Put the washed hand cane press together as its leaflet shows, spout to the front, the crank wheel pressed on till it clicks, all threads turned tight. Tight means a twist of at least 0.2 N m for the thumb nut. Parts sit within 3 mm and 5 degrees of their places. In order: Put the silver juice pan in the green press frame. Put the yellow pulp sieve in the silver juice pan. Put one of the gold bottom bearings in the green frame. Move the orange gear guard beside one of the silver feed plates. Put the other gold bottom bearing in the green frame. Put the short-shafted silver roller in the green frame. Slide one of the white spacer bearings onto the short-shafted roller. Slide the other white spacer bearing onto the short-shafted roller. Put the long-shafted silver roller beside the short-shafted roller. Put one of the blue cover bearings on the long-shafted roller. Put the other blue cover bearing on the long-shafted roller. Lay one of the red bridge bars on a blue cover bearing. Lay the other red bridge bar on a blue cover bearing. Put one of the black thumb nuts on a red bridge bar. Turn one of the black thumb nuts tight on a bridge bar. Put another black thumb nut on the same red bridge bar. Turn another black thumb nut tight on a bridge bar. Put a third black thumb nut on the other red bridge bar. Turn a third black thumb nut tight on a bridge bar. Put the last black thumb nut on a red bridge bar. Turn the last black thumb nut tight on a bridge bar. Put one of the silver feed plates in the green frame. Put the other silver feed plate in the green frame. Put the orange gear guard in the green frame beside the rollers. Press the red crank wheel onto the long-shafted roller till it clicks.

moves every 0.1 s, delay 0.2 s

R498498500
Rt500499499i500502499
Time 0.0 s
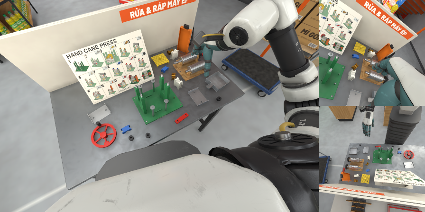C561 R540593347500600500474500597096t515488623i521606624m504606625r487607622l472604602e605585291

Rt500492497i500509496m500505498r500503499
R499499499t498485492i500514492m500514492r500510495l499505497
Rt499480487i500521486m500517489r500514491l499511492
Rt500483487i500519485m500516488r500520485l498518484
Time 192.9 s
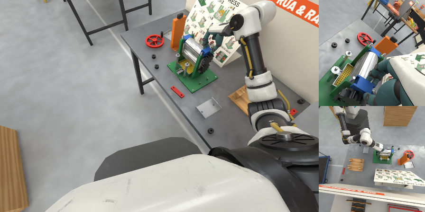C563 R560611383497600502445497584021t515529624i524565625m506565624r490543556l478542551e589601294

Rt500496500i500504500m500504500
Rt500492500i500508500m500508500r500499502l500499501
Ri500506500m500508500r500498505l501498505
Rt500495500m500504500r500499504l500499503
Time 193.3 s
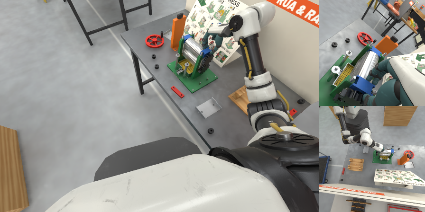C563 R560611383497600502445497584027t515526624i524568625m506568625r490543556l478542551e589602294

Rt500499500r500497504l501498506
Rr500498504
hold
Rl500500502
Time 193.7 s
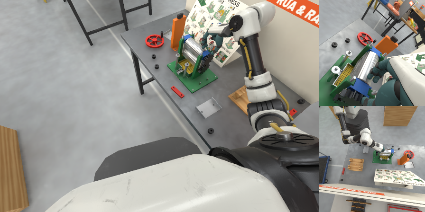C563 R560611383497600502445497584038t515520624i524573625m506574625r490540561l478540556e589602294

Rm500500501r500500502
Rl500500501
R499491499
R499478499r500501501
R497471496
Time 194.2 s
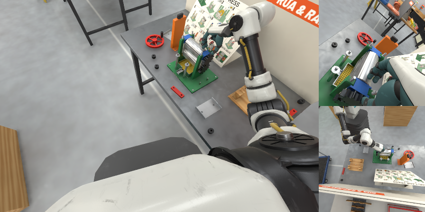C563 R560611383497600502445497584038t515520624i524573625m506574626r490539565l478539559e589602294

R493474492500499500500
R483487485500498499500t500488500i500512500m500511500
R472502476500497499500t500476500i500524500m500523500
R464517469499495499500t501469499i499528500m500531500
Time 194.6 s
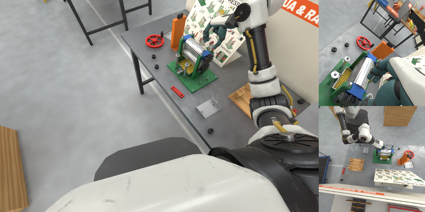C563 R558601381497600502445496583038t515520624i524573625m506574626r490540566l478539559e589599297

R461527466499495499500m500523499
R461534466500495500500t500488498i500509499
R463538468500495500500i500504499
R467542471499496499500t500499500
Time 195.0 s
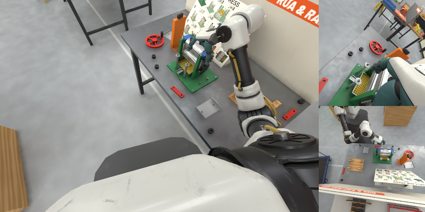C563 R543610368499600502439498579096t515489623i523603625m506605626r490540566l478539559e583608291

R471545476499496499500
R478545481
R487541488
R494529494500499500500
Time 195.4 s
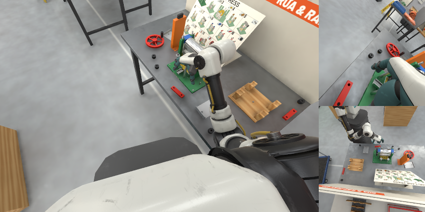C563 R530630356499600501434498575096t515487623i523605625m506606625r490540566l478539559e565624277

R497512498
R499501499
hold
hold
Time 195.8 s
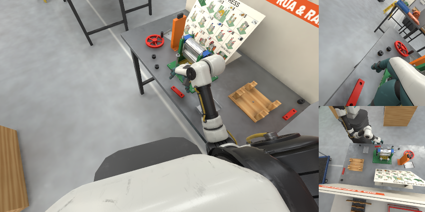C563 R528640354499600501434498575096t515488623i523605625m506606625r490540566l478539559e559628268

R499510500500500499500
R498521500
R498528499
R499528499
R500526499
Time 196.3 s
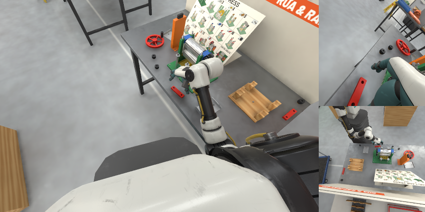C563 R528645354500600501434499575096t515488623i523605625m506606625r490540566l478539559e558629266

R499521499
R499511499
hold
hold
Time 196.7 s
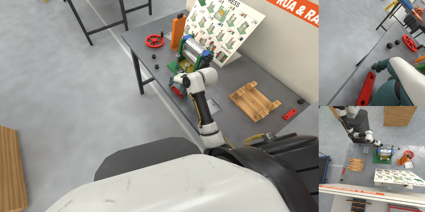C563 R528657354500600501434499575096t515488623i523605625m506606625r490540566l478539559e556630262

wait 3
R499499500
hold
Rm501500501
hold
hold
R499500499t500512502i500489501m500488500
Rt500513503i500494502m500494500r500500499
Rt500531504i500486503m499484500r500500497l501501498
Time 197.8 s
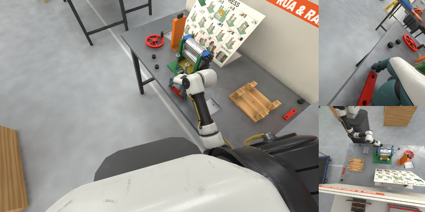C563 R528658354499600501434499575096t515488623i523605625m507607626r490540566l478539559e556630262

Rt501537502i499484502m499483500
R500496499i499480502m500483500r500500497l501500497
R499490500t502533499i499479501m500483499r500500497l500500498
R499482501t502535498i499478501m500483499l500500498
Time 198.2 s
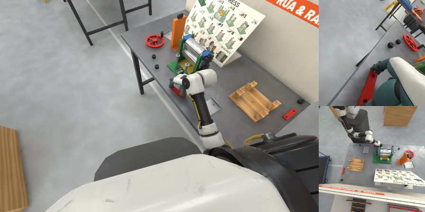C563 R528657354500600501434499575083t515500626i523598626m506598626r490540563l479540557e556630262

R499476500t502537498m500483499r500500497l500500498
R499480499t502538498l500501498
R499489499t502540498i498478502m499482500r500501497l500501498
hold
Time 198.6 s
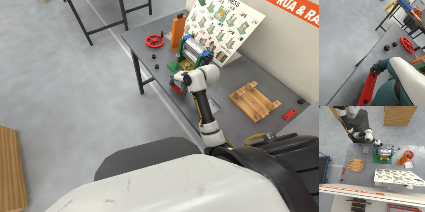C563 R528650354499600501434499575082t515500626i524597626m507597626r490540560l479540555e557630263

Rt503542497i498477501m499481499l500501498
hold
R500491502500502500500t503544496i499475501m500480498r500501499
R500477504500504500500t503545496i499475501m500479498l500500499
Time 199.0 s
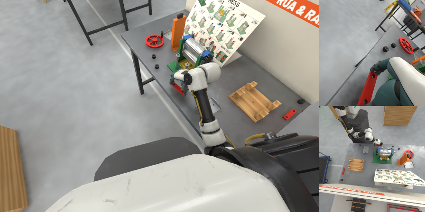C563 R528649354499600501434499575082t515500626i523597626m506597626r490541558l478541553e557630264

R501463511500510499500t502547495i499474501r500501499
R502454521500518498500
R503452528500524498500r499501499
R504455531500527498500
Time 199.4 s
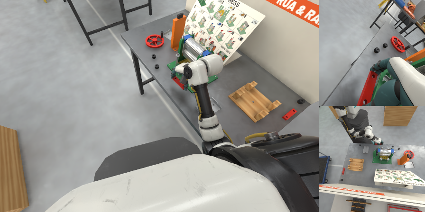C563 R528638358500600501443499582082t515500626i523596626m506597626r490542557l478541551e555629269

R505460531500528498500
R505464532500529498500
R505467532501529498500
R504468532501528498500
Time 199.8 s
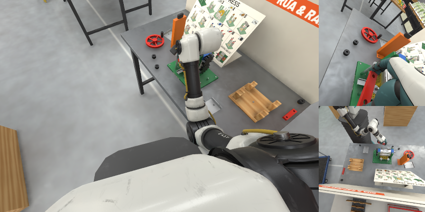C563 R531620371503600500480501598082t515500626i523597626m506597626r490543556l478541551e541623286

R504471531500528497500
R505474531500528497500
R505476532501528497500
R505479532501528498500
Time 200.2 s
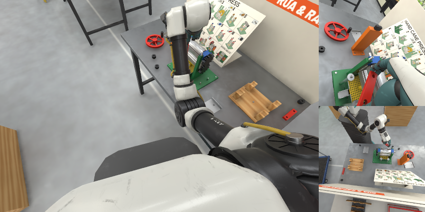C563 R533608386505600498523501597082t515500626i523597626m506597626r490543556l478541551e529611300

R504482532501528498500
R504486530501527498500
R504491528500525498500
R504499525500522498500
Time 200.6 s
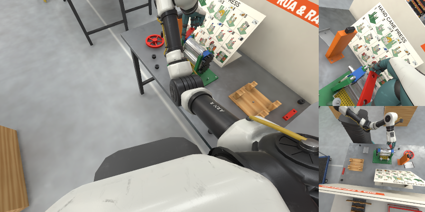C563 R536600400506600496561499579082t515500626i523597626m506597626r490543556l478541551e524596313

R503507520501518498500
R502515511501511499500
R501519504501506500500
R500512500
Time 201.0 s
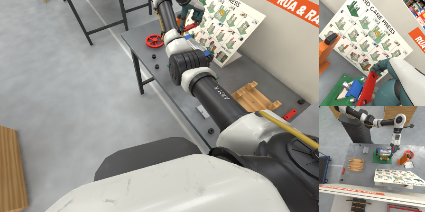C563 R538602410507600494582498557082t515500626i523597626m506597626r490543556l478541551e523579322

hold
hold
hold
R499498499
R499498498
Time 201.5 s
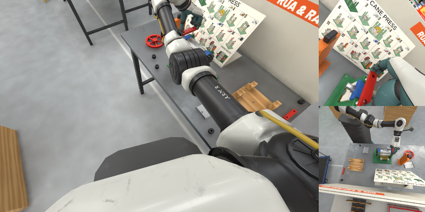C563 R538606411507600494584498554082t515500626i523597626m506597626r490543556l478541551e523578322

hold
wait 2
R500500498
R501504499
R501507499
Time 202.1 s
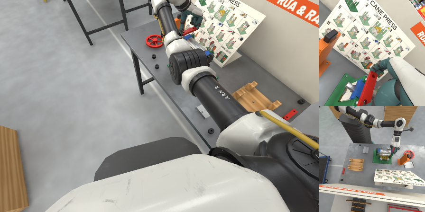C563 R538606411507600494584498555082t515500626i523597626m506597626r490543556l478541551e523578322

R500507498t502546496i498473501
R499507498
R499506498t501535499i498480501m500484499
Rt500512501i500493501m500494500
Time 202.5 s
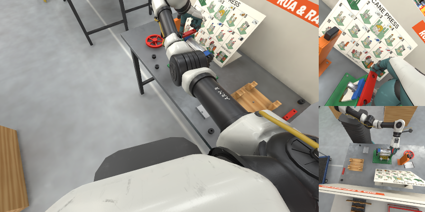C563 R538610411507600494584498555082t515500626i523597626m506597626r490543556l478541551e523580321

Rt500499500i500501500m500501500
Rt500497500i500503500m500503500
Rt500497500i500503500m500504500
Ri500502500
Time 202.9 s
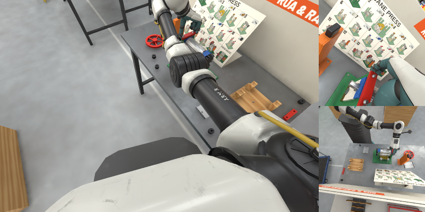C563 R538612411507600494584498555084t515498626i523597626m506597626r490543556l478541551e523581321

hold
Rt500497500i500502500m500503500r500499502l500499501
Rt500496499i500502499r500498506l501498506
Rt500495499i500503499l500499504
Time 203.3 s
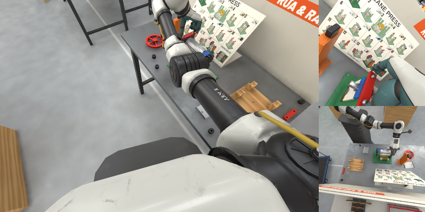C563 R538612411507600494584498555090t515496625i523601626m506601626r490543556l478541551e523580321

Rr500499503l501499503
Rr500500502l500500502
Rm500501499r500500502
R499497499t500499500
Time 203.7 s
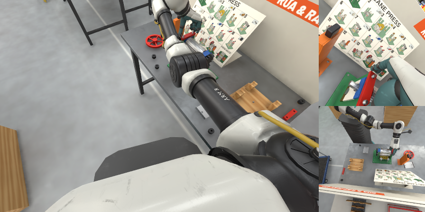C563 R538612411507600494584498555096t515491624i523601626m506603626r490541562l478540556e523580321

R499488499r500500502l501500502
R499477499r500500502
R499472501501500501500
R498473503503499501500l500500501
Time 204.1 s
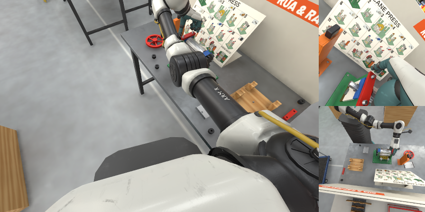C563 R538610411507600494584498555096t515490624i523602625m506604625r490541564l478539558e523579322

R499483501
R499493499
hold
hold
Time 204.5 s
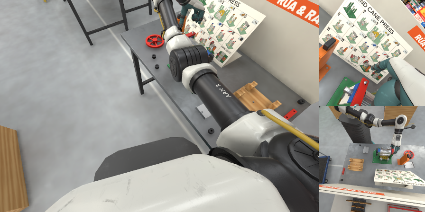C563 R538601412506600497583497555096t515490624i523602625m506604625r490541565l478539559e523576323

B497498495
B488494482
B476489465
B466485451
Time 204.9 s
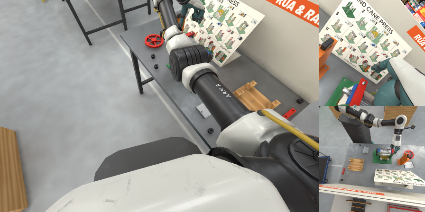C563 R538601412506600496583497555096t515490624i523602625m506604625r490541565l478539559e523575323

B461482444
B461482445
B469486455
Rr500499501 B480491470
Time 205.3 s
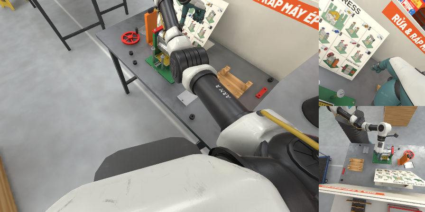C563 R538600412506600497583497555096t515490624i523602625m506604625r490541565l478539559e519577325

B492497487
hold
hold
hold
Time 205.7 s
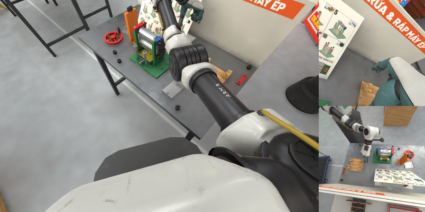C563 R536600413506600497583497555096t515490624i523602625m506604625r490540566l478539559e521575325

hold
hold
hold
hold
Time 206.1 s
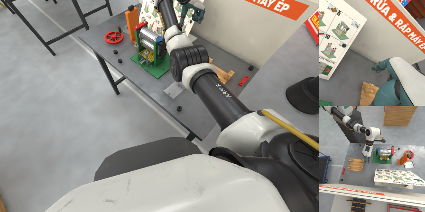C563 R538601412506600497583497555096t515490624i523602625m506604625r490540566l478539559e523576323

hold
hold
R511503493500499500500t500498500i501503499m500502501
R525509487500498500500
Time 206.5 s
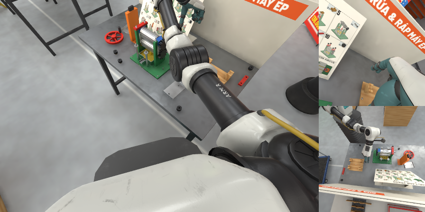C563 R538601412506600497583497555096t515490624i523602625m506604625r490540566l478539559e523575323

R537515483501498501500m500501500
R543517480501497501500i500502499
R546519478500496501500
R548520477500496501500
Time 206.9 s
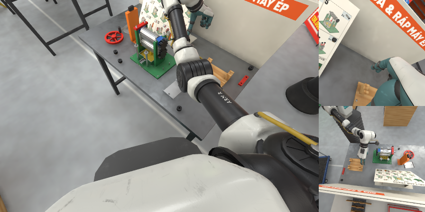C563 R550606407505600498582497557096t515488623i524604625m506606626r490540566l478539559e529586320

R548520477501497500500
R548520477501497500500
R548520478500496501500
R549520478500496501500
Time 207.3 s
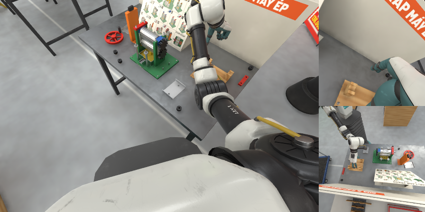C563 R571616398504600499579497562096t515488623i524602626m506606625r490540566l478539559e546601312

R549520477501497501500
R548520477501497501500
R548519478501496501500
R548520478500496500500
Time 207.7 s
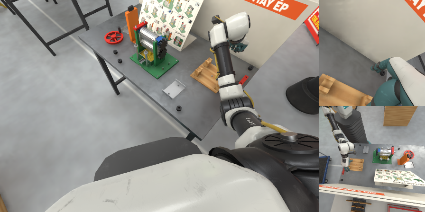C563 R593626389503600500575498566096t515488623i524602626m506606625r490540566l478539559e569609300

R548520478500497500500
R545518479501497501500
R539515481501497501500
R531511485501498501500
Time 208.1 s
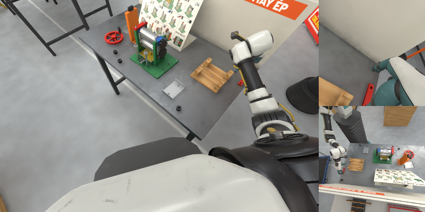C563 R614635380502600500571499570096t515488623i523602626m506606625r490540566l478539560e593605284

R517505492
hold
R499499499
hold
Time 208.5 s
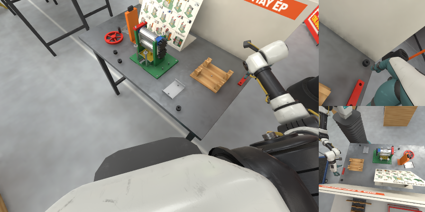C563 R625640375500600501569499572096t515488623i523602626m506606625r490540566l478539560e606597275

R499500499
R499510498500499499500
R498520498
R497527498
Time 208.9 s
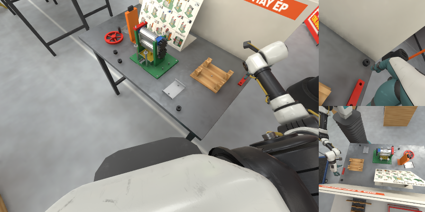C563 R625641375501600501569499572096t515488623i523602626m506606625r490540566l478539560e606597275

R498528499
R499526499
R499521499
R499511499
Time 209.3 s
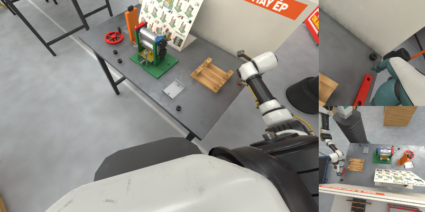C563 R625653375501600501569499573096t515488623i523602626m506606625r490540566l478539560e601603275

hold
hold
Rt500508502i500497500m500493501
Ri500492500m500488500
hold
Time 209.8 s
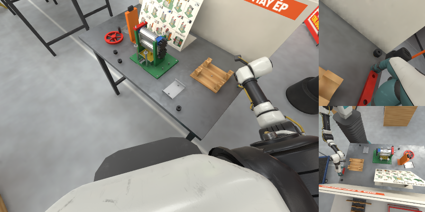C563 R625658375501600501569498573096t515488623i524602625m506606625r490540566l478539560e597606275

Ri500506498m500495500
Rt500507502i500501500m500498500r500500499
Rt501527503i499490502m500489500r500500497l501500498
Rt502545501i499477503m499479499
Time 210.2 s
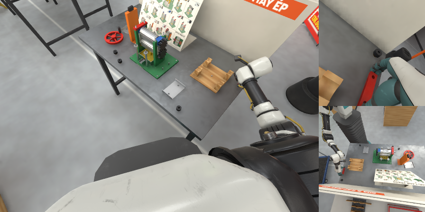C563 R625658375501600501569498573088t515493624i524597626m506596625r490540566l478539560e597606275

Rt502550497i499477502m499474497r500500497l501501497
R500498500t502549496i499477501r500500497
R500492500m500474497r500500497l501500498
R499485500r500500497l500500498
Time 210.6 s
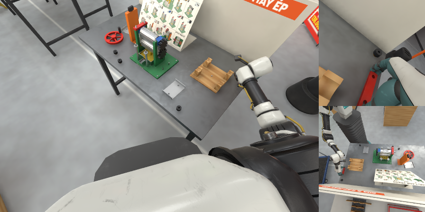C563 R625658375501600501569499573082t515498626i523596627m506596625r490540564l479540557e598606275

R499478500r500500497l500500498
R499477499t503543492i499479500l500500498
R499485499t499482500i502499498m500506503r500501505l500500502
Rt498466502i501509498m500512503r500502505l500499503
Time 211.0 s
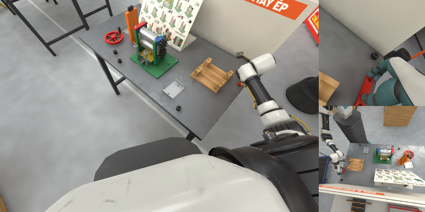C563 R625653375501600501569498573023t516537625i522577628m506574623r490540560l479540555e600604274

Rt498455503i501522498m500523502
Rr500500502l500500502
Ri500512500
R499498499r500499501l501500502
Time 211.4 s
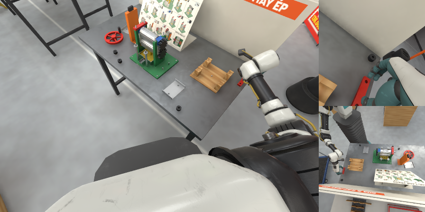C563 R625649375501600501569498573053t515515625i523582626m506583626r490541564l478539557e602602274

Rt500490499i500509500m500510500
Rt500488498m500512500r500500501
Ri500508499l500500501
Ri500504499
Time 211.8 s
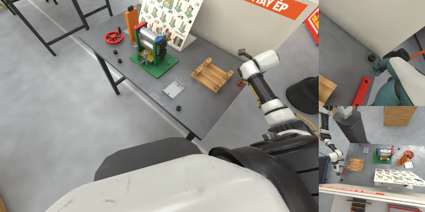C563 R625649375501600501569498573084t515498625i524596626m506596625r490540566l479539559e602602274

Ri500503499
hold
hold
hold
hold
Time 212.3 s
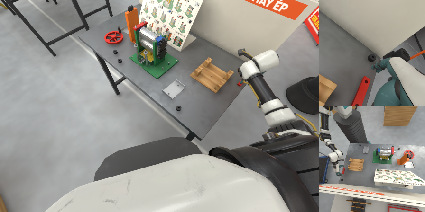C563 R625649375501600501569498573096t515488623i524606624m506606625r490540566l479539560e602602274

hold
R498502499
R497508497
R496514497
R497519498
R499515499
R499506499
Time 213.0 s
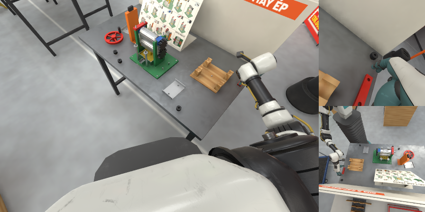C563 R624653374501600501569498573096t515488623i524606624m506606625r490540566l479539560e600604274

hold
hold
hold
hold
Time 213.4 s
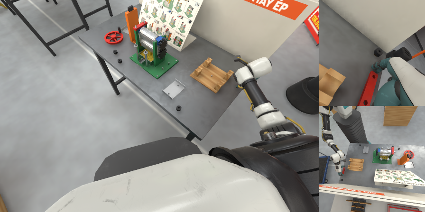C563 R624658374501600501569498573096t515488623i524606624m506606625r490540566l479539560e598606274

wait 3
Rt500511502i500491501m500491500
Rm500488500
Rt500510501i500492501
Ri500498500
Rt500510501i500496501r500500499l500500499
Rt500522502i499490502m500491501r500500497l500500497
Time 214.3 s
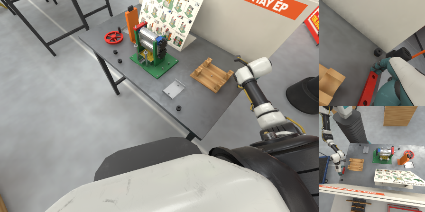C563 R624658374501600501569498573086t515496624i524597625m506597625r490540566l479539560e598606274

R499496499t500527501i499487502m500488500l501500497
R500490499t501522501i499489501m500490500r500500497
R500483500t501526500i499485501m500486499r500500497l501501498
R499477500t501530499i499483501m500484499l501501498
R498478499t501529499i499484501r500500497l500500498
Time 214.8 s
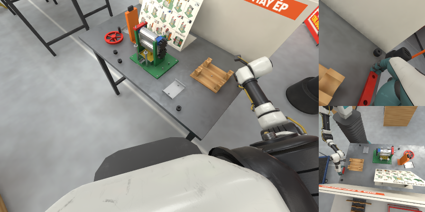C563 R624656374501600501569499573083t515499625i523597626m506597625r490540563l479539557e599606274

R499485499t501528499i500485501m500485499r500500497l500500498
Rt501527500i500486501m500486499l500500498
Rt501525500i500487501m500487499r500501497l500501498
Rt501523501i499489501m500489500l500501498
